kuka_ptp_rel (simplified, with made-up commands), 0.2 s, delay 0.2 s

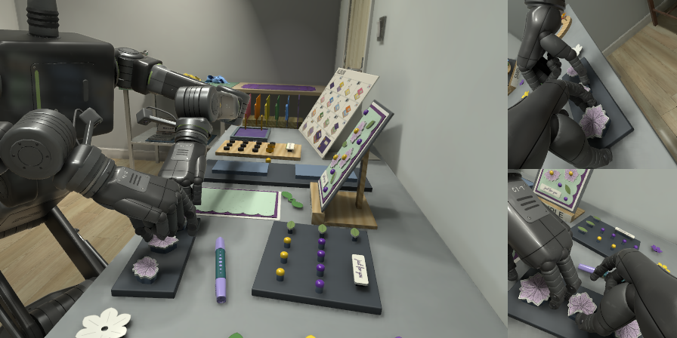R joints 75 50 -63 96 85 -50 13, 577 -143 44, -4 37 -93, 85 51 16, 35, tips 14 13 125, 16 82 126, 6 44 64, -10 41 57, -21 41 52. L joints 83 18 -74 91 71 -60 5, 524 -76 24, 3 -5 -100, -42 90 -6, 66, tips 15 -6 125, 24 -88 125, 6 -86 125, -10 -40 66, -22 -39 59. Torso joints 179. Base. Camera 956 -508 325, -50 80 -32, 84 54 3

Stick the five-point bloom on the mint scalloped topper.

R: PTP_REL {A1 -0.82, A2 0.77, A3 0.34, A4 0.94, A5 -0.02, A6 1.28, A7 -0.20}
R: GRIP(34.9)
R: SET_ring({ring_x 0.2, ring_y 1.0, ring_z -0.3})
L: GRIP(68.8)
